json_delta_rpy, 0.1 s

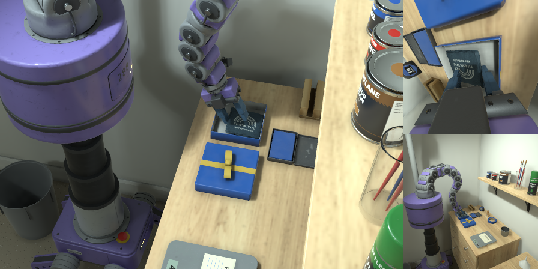R 426 143 34, 45 1 -89, -89 -2 -45, 50. Camera 604 -936 1212, -16 63 -76, 97 25 0

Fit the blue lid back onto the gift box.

{"arm": {"position": {"x": -2.4, "y": -0.5, "z": -2.5}, "rotation": {"roll": 0.1, "pitch": 2.9, "yaw": 0.0}}}
